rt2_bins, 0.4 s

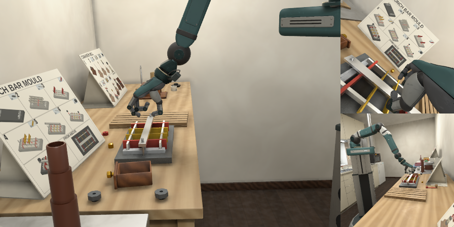R 356 551 99, -1 2 -100, 52 85 1, 22, tips 16 21 106, 17 73 108, 6 43 74. Base. Camera -673 1006 412, 85 -45 -26, -48 -88 -5

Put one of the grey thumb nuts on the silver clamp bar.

0 128 128 128 128 128 128 161 129 119 138 128 140 140 127 136 148 128 128 128
